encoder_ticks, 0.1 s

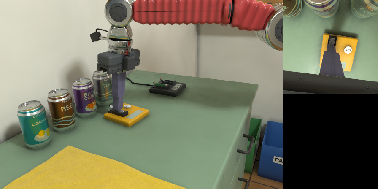R joints -68 66 22 0 85 30, 327 756 47, 5 12 -99, 61 -79 -7, 0. Camera -368 846 365, 90 -21 -38, -26 -97 -6
1276,2800,2296,2049,3010,2390,0

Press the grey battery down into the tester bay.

1277,2805,2289,2049,3015,2389,0
